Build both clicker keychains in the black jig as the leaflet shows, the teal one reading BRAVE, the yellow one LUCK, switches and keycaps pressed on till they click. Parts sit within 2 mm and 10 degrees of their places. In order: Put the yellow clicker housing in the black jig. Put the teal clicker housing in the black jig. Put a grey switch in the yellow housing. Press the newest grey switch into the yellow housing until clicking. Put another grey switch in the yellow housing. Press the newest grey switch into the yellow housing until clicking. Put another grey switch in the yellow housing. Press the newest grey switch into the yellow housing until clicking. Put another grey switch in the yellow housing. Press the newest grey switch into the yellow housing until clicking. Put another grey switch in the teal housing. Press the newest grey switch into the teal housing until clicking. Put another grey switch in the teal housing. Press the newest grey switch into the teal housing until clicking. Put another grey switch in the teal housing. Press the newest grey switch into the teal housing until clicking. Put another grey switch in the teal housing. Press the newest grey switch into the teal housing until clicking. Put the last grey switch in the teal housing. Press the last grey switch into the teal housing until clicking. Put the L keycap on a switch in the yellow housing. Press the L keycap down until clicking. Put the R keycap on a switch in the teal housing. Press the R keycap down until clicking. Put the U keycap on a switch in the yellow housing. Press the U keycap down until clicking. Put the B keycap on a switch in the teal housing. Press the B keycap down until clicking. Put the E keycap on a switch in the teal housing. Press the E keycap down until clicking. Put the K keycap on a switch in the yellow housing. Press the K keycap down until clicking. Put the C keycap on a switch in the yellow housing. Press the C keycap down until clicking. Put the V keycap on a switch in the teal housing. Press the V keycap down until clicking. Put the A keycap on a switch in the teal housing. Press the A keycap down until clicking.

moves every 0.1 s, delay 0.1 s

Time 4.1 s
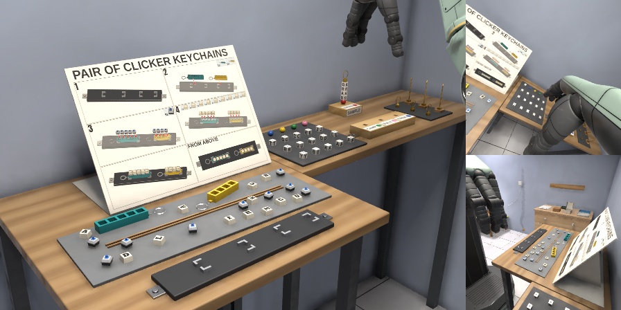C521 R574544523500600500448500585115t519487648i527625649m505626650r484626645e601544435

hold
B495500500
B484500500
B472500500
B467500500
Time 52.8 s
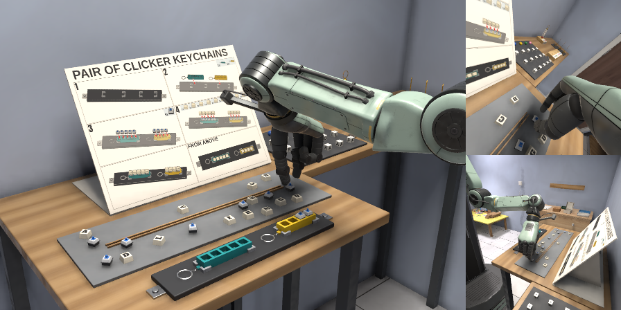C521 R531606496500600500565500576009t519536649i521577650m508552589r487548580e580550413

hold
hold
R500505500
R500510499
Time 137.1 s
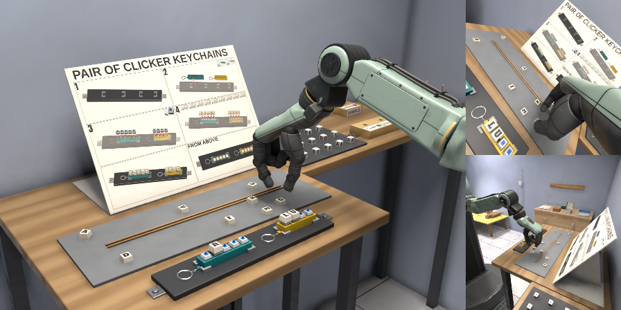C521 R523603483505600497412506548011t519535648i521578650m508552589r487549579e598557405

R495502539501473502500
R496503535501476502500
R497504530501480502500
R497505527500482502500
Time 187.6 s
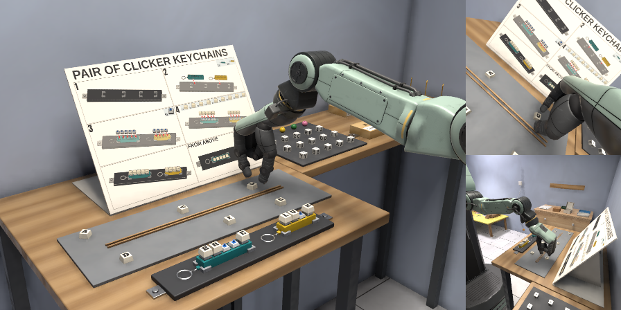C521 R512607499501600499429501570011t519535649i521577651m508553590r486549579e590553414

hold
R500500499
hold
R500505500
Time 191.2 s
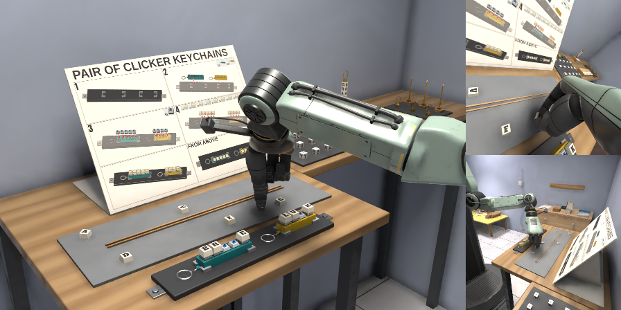C521 R515609473499600497519503598002t519541649i521570650m508553580r486550572e588556400

R500500500499500499500
R499501500499500496500
R498502501498499494500
R497503501498499494500
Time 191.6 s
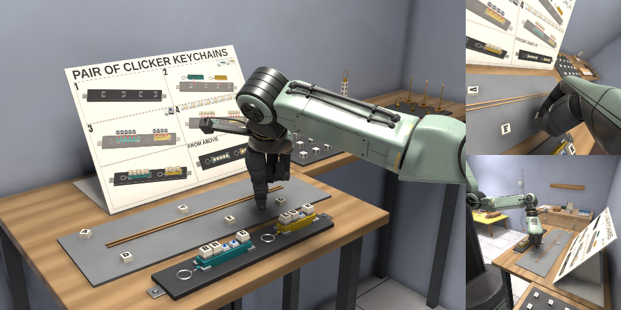C521 R515609473502600496519504598002t519541649i521570650m508553580r486550572e586555400

R499504500498500496500
R500505500
R500504500
R500503500
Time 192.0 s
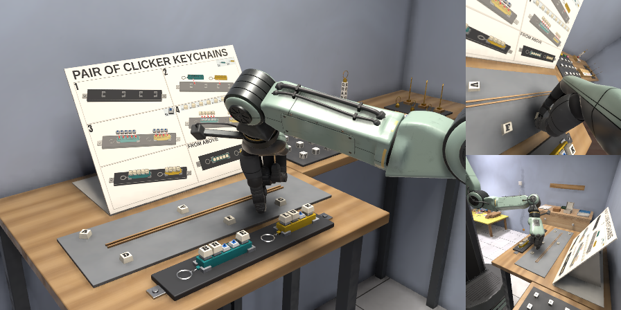C521 R515611473508599493519505598002t519541649i521570650m508553580r486550572e583554402

hold
hold
Rt501505499i501496499r500501499
Rt500502500i500498500r500500499
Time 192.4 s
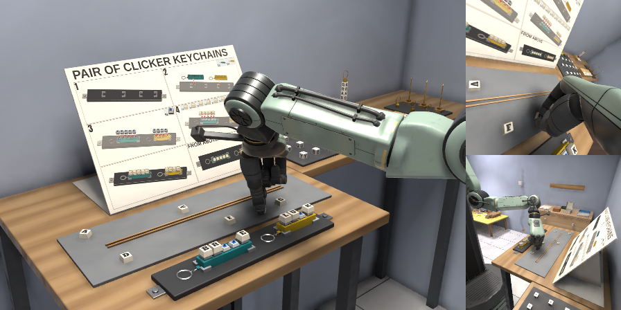C521 R515612473508599493519505598002t519541649i521570650m508553580r486550572e583554402

Rt500499500i500501500r500499500
Rr500499501
hold
Rt500499500i500501500
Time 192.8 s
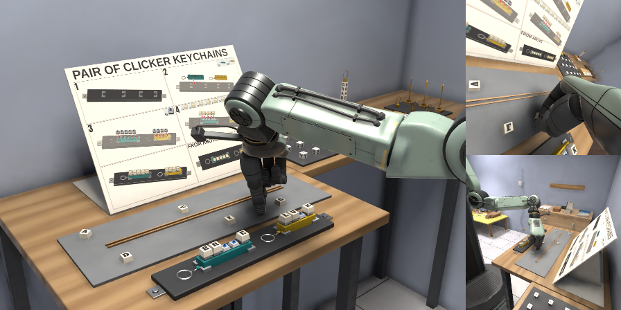C521 R515612473508599493519505598004t519539649i521571650m508553580r486549572e583554402

Rt500498500i499503500
Rt500494500i499507500m500500502r500500501
Rt500495500i499507500r500500504
Rt500498500m500500503r500499506
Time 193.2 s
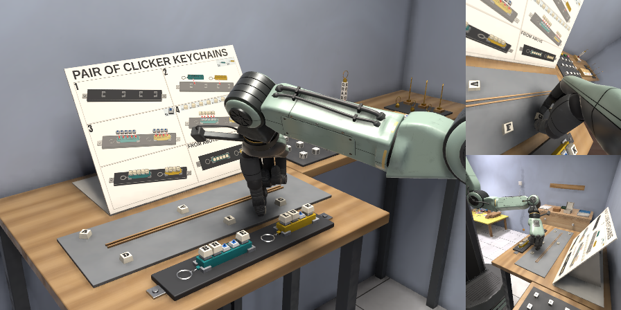C521 R515612473508599493519505598009t519536649i521575650m508553581r486549573e583554402

Rm500500503
R500498500501495500500r500500503
R500496500501489500500m500500503r500500502
R501493500501480501500i500499500
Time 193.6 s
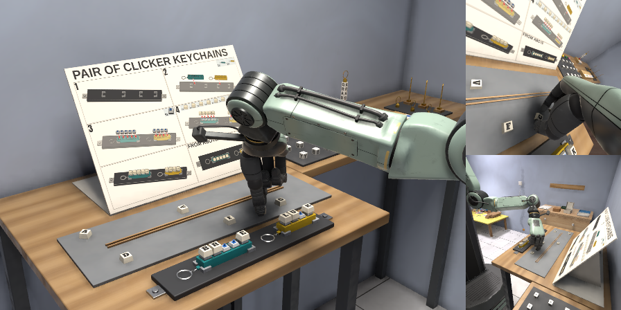C521 R515611473509599494514504599012t519535649i520579650m508553584r486548579e583554402

R501490500501471502500m499500503
R501492499500468503500m499500503
R500494499500468503500
R500496500500469503500m500500502
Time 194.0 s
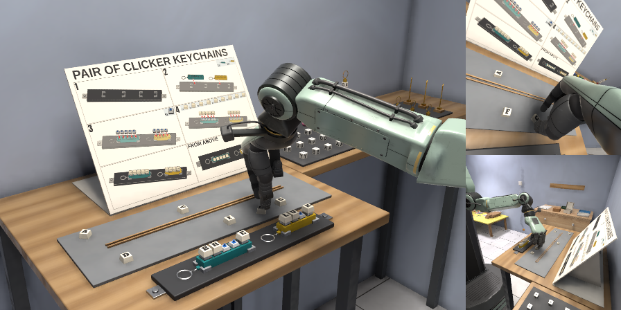C521 R515608473508600498471504596012t519535649i521578650m508553588r487548580e593557398

R500498500500471503500
R501500500500472503500
R501500500500472503500
R500500500499472503500
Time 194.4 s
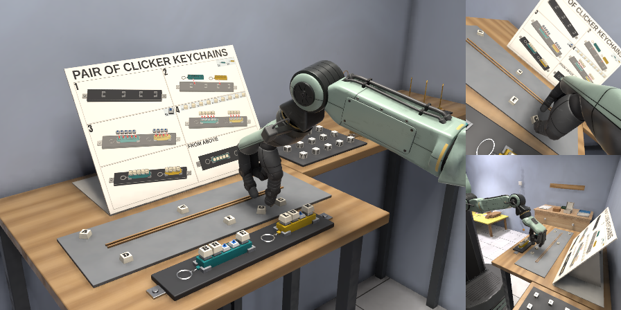C521 R515607473504600501432502574011t519535649i521578650m508553589r487548580e599558396

R500500500499473503500
R500500501499474502500
R500500501498479501500
R500500500498486501500
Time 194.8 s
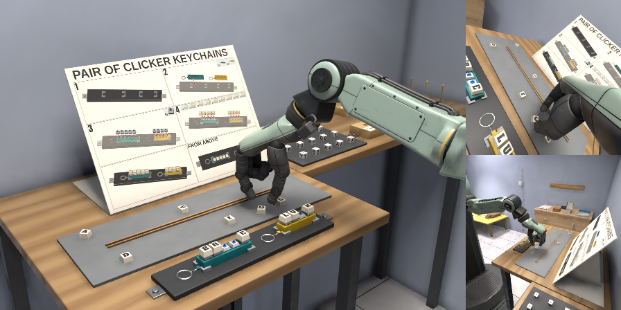C521 R515607473501600501409500541011t519535649i521578650m508553589r487548580e600558399

hold
hold
R500499500500500500500
hold
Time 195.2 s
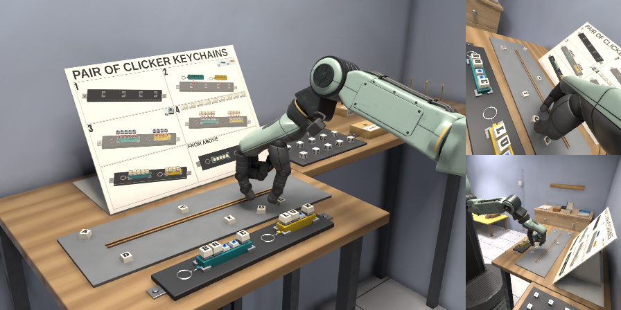C521 R515607473500600500406500533011t519535649i521578650m508553589r487548580e599558401

hold
R500506500
R500511499500501500500
R500512499
R500510500
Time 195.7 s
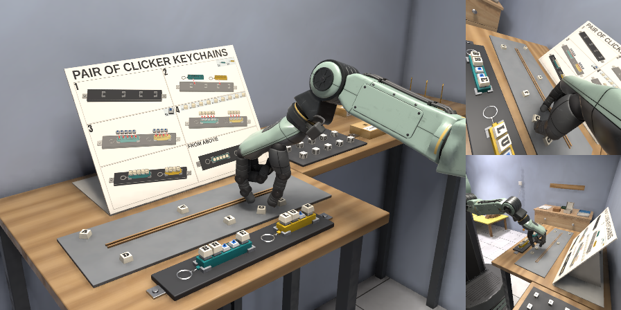C521 R515609473500600500406500534011t519535649i521578650m508553589r487548580e599558401

R500506500
R500504500t500503500i500497500
Rt500506500i500494500
hold
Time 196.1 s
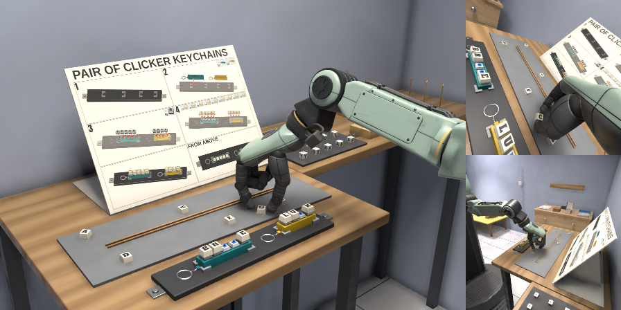C521 R515612473500600500406500534010t519536649i521577650m508553589r487548580e599558401

Rt500505500i501493500
Rt500505500i501492500
Rt500505500i501491499
R502503499t500501500
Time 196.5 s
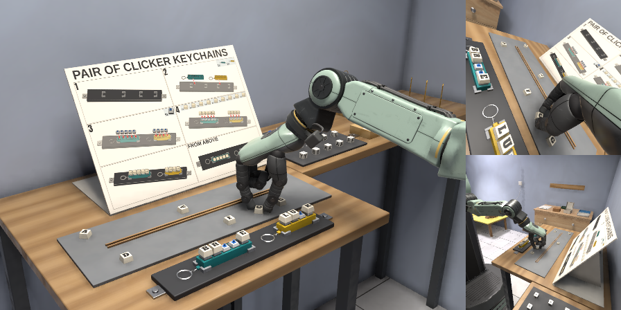C521 R514612473499600500406499534002t519542649i521574652m508553589r487548580e599558401

Rt501504498i502490497m500499499r500500499
Rt501505498i502489497m500500496r500500496
R502501499t501508498
R502498498499501499500m500500496r500500496
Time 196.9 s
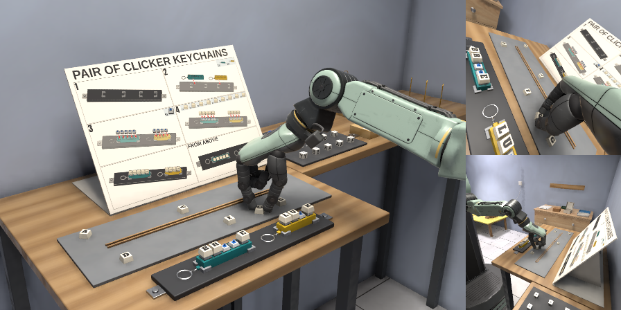C521 R514612473499600501406499534001t519542649i521571651m508553588r487548578e599558401

R506493495499506499500t500507498m500500496r500500497
R511487491500512499500m500500496r500501497
R519482485500519499500
R524479481499525499500
